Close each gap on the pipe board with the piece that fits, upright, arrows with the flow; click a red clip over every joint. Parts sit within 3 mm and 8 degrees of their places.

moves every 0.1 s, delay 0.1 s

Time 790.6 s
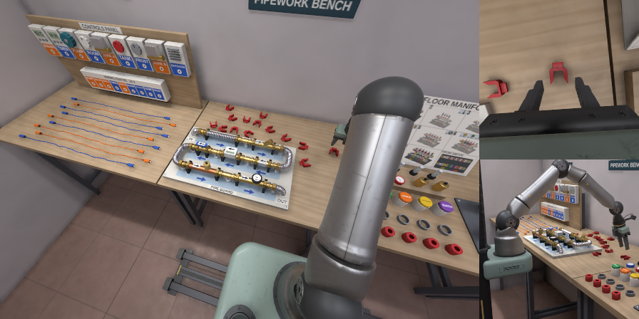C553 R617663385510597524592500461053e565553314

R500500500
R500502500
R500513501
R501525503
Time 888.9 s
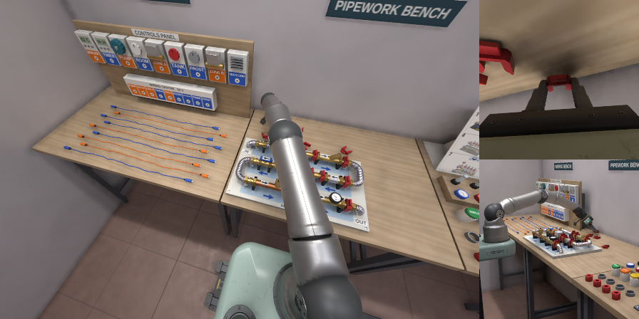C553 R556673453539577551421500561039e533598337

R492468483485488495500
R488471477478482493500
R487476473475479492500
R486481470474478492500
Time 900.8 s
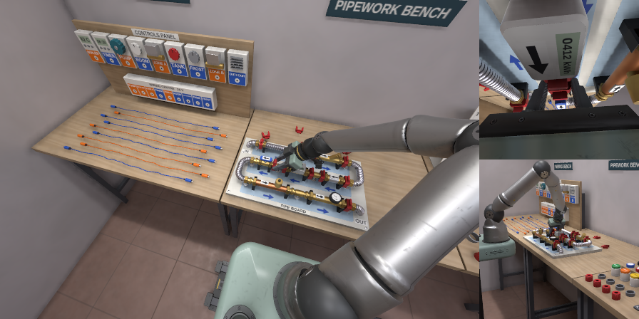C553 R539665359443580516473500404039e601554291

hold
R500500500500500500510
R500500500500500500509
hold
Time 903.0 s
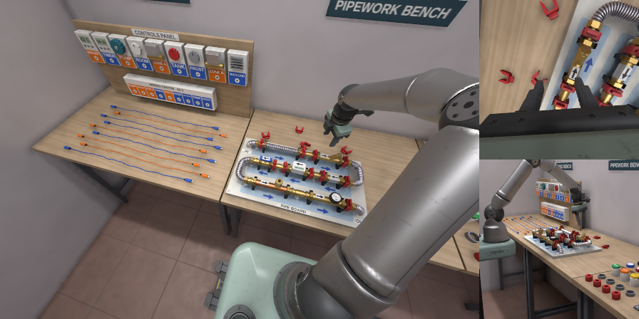C553 R598644377517597515518512402052e581540290

R558524518503489476500
R553530517502489476500
R545532515502490477500
R530527511502491482500
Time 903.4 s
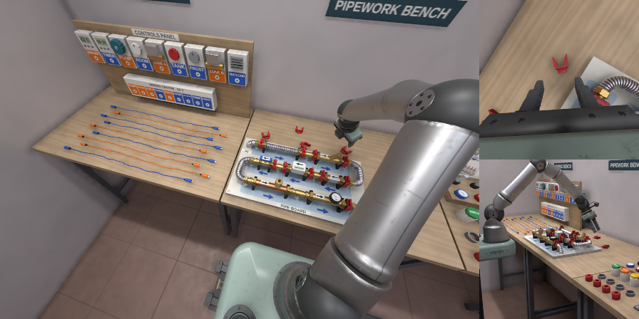C553 R622655385547585523537505407052e579547301

R517520506501493488500
R508512502501497493500
hold
hold
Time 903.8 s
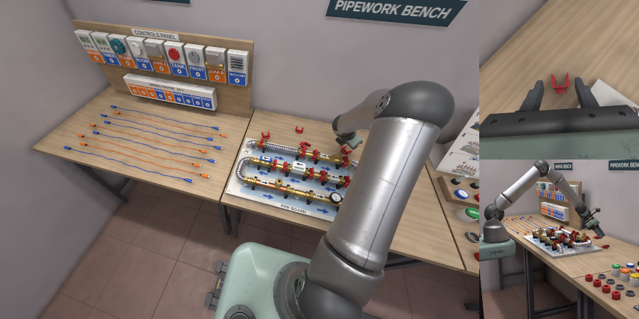C553 R630662387558576529544500410052e574553310

hold
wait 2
R499501500
hold
hold
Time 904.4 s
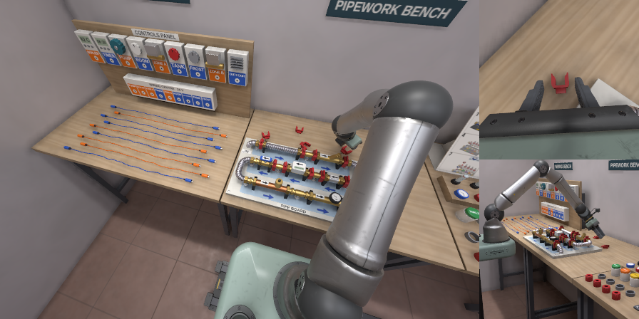C553 R629662387558576529544500410052e574553310

hold
R504514501
R507526503e508518512
R508529504
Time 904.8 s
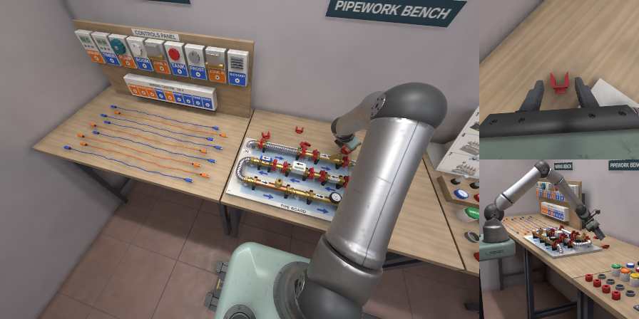C553 R630666388558577529544500410052e574555312

R508524503500500500500
R506519503
R504514502
R501507501
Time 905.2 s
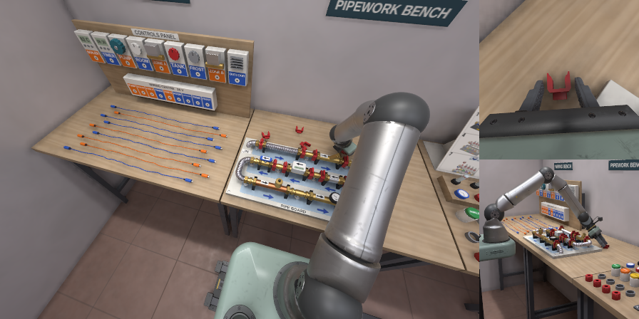C553 R633676389558577529544500410052e577563316

hold
R500500500
hold
R500500500500500500460
R500500500500500500460
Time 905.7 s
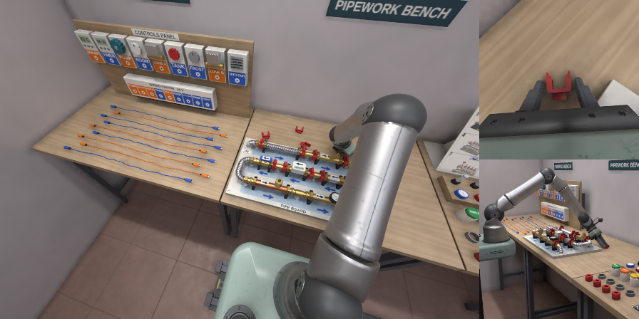C553 R633677389557577528544500410052e577564317

R500499500501500500461
hold
hold
hold
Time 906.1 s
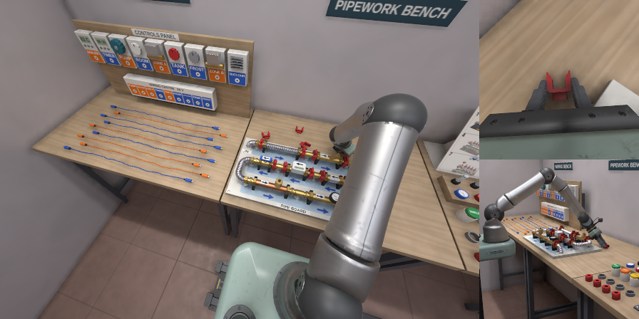C553 R633677389557577529545500410039e577564317

hold
hold
R501499501
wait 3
R500491500
R499480499
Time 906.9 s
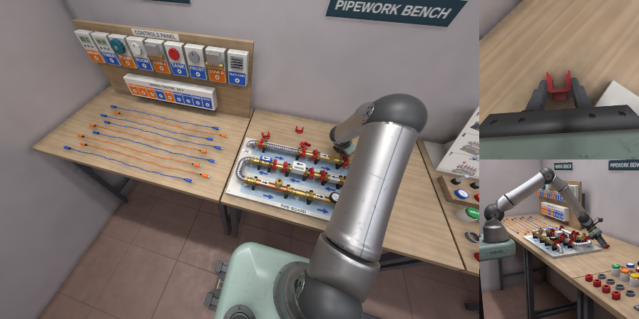C553 R634677390557577529545500410039e577564317

R494471498503503500500
R487466498507507501500
R481468496512512501500
R478473495516516501500
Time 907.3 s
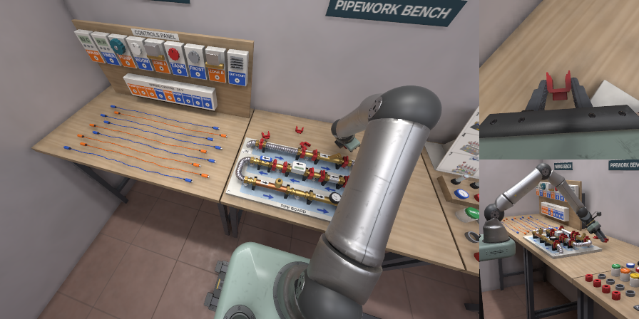C553 R631665389558575530540506409039e574556312

R477478496518517502500
R478482495519518502500
R476484494521520502500
R472484494522521502500e481491495
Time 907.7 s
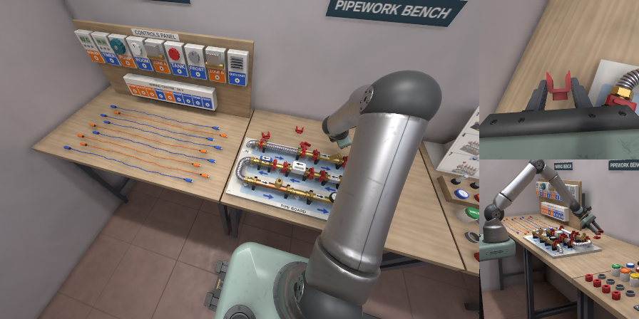C553 R621655387565568534515532406039e563548309

R468484493523523502500e481492496
R464485493525524502500e479494497
R460486492526524502500
R459487491526525502500
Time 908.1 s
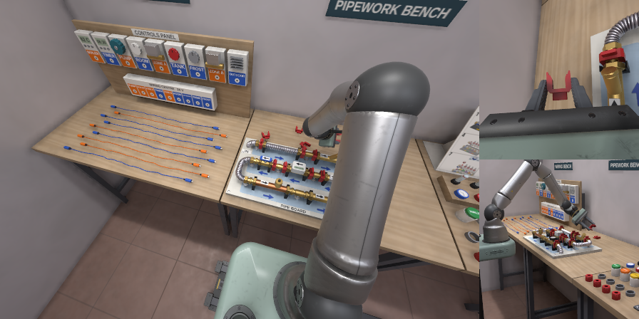C553 R607648384574558533484563424039e554544307

R457488491526525502500
R455490491526525503500
R454492490526525503500
R455494490526525502500
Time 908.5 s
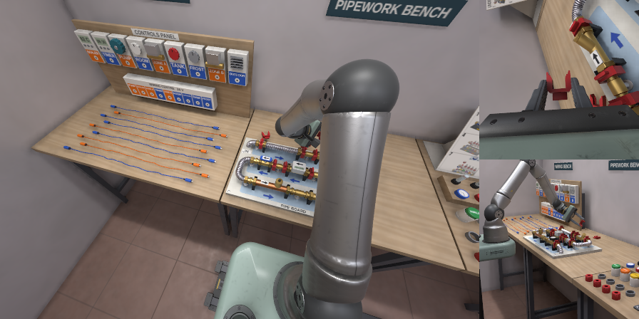C553 R587642379584549525460585466039e543543307

R454496490526525502500
R453497490526525502500
R454499490526524502500
R455501491526524503500
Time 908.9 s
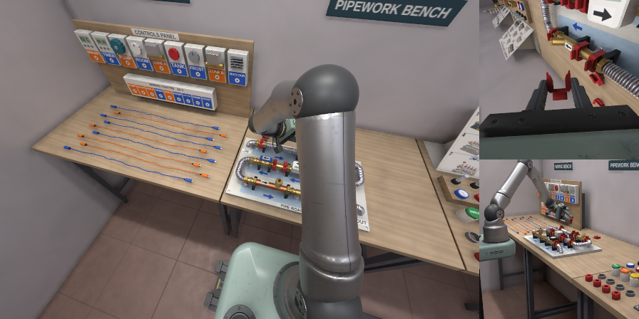C553 R567640375589545510454587519039e532547310

R456502491526525503500
R457504491526525502500
R459507491526524502500
R460509491526524503500
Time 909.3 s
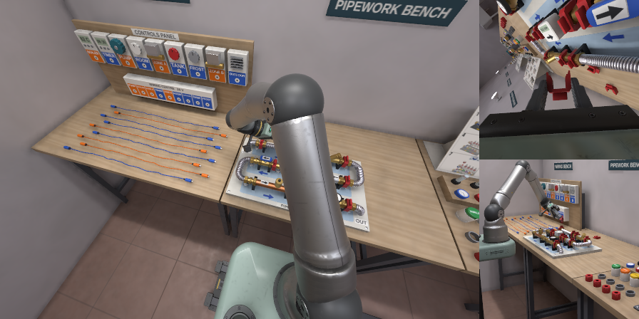C553 R547640370588547495468568566039e522552312

R462511492526525503500
R465513493526525502500e487511504
R468516493526524502500
R472517494525524502500
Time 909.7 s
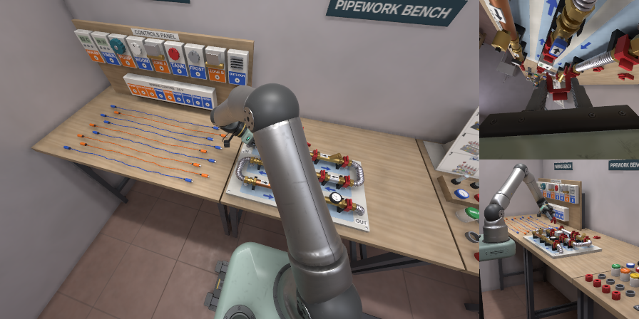C553 R529645367582555483497534594039e514557313

R478515495522520502500
R486513497516514502500
R493507498509508501500
hold
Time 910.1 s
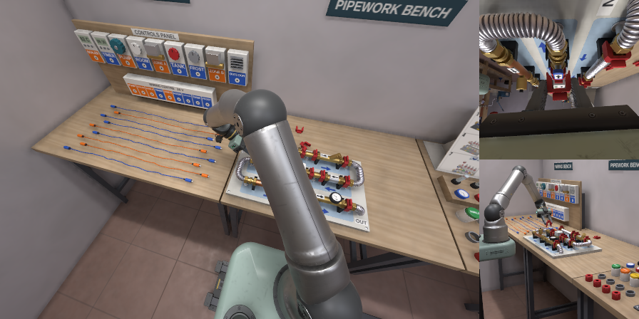C553 R519652364574563479526502597039e509560314

hold
R500512500
R500524501
R500525501
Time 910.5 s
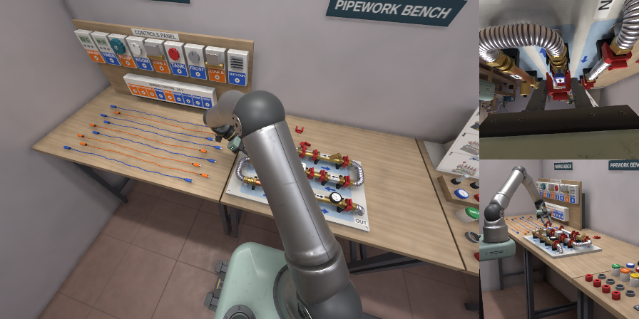C553 R519655364574564479528500596039e509561314

R500519500500499501500
R500514499
R500511500500500500500
R500511500
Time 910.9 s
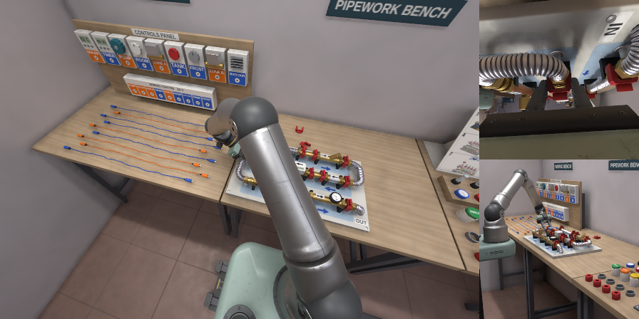C553 R519664364574564479527500596039e507565317

R500513500
R500513500
R500512500
R500506500
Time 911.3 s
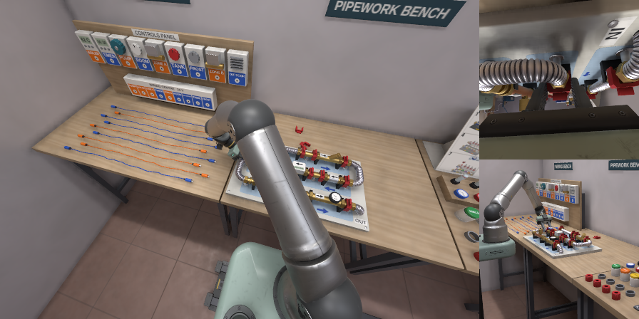C553 R519665365575563478528500596039e506568318

R500501500e506495500
R500500500
hold
hold
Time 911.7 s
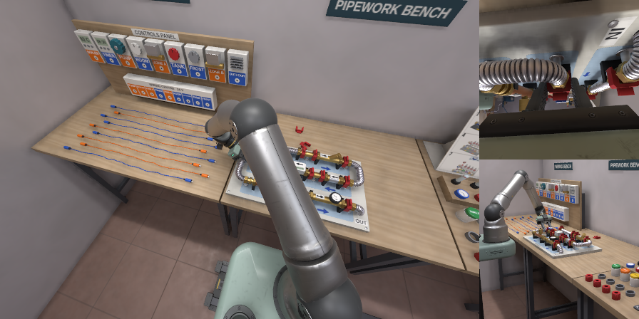C553 R519665364574563478528500596039e507567318

R499500500500500502510
R499500500500500502509
hold
hold
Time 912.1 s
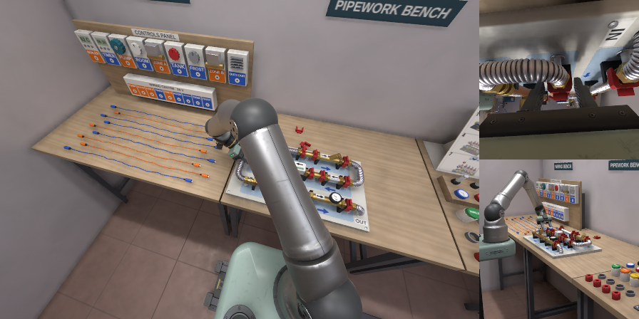C553 R519665364574564478528501596048e508567318

hold
hold
R500492500
R501482500
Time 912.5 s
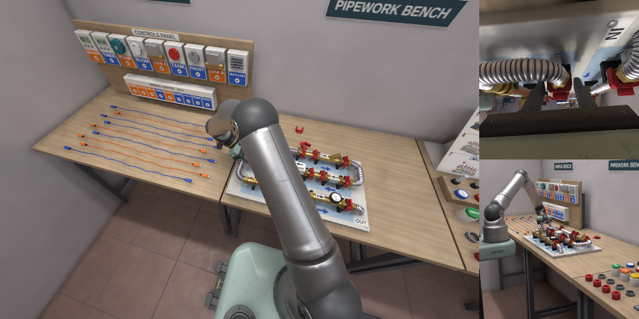C553 R519664364573564478528501596048e508566318

R503473501
R507467504501501500504
R521468510501505501500
R537473517501509502500
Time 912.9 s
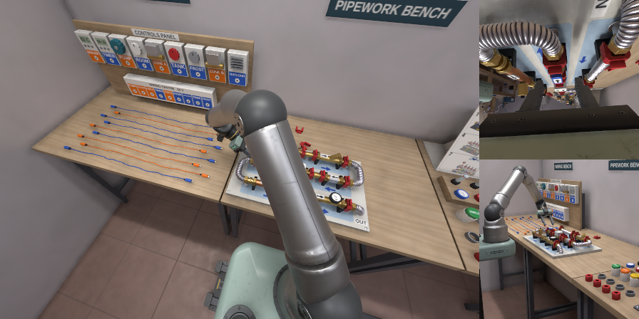C553 R522652366573565478529500596052e510560314

R548485524502511503500
R554496527502512504500
R556505528502511504500e533515520
R556511527502510503500e533521522
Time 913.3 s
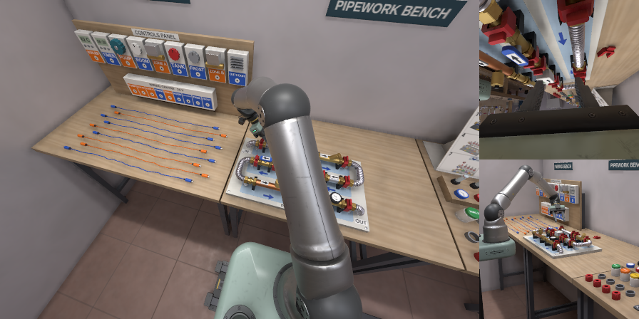C553 R543646377564569468545499589052e521559318

R555515527502510503500
R554518527502510503500
R554521526502510503500
R551524525502510503500
